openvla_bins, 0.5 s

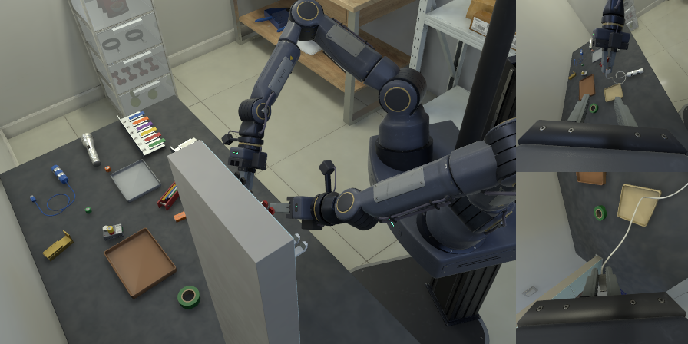R -39 61 1275, -13 99 0, 57 8 82, 13. L 61 84 1111, -60 5 80, 80 9 59, 46. Base. Camera 1963, -9 -69 -72

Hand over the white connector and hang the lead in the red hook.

139 150 94 97 179 108 23 103 129 161 118 130 129 88 128 128 128
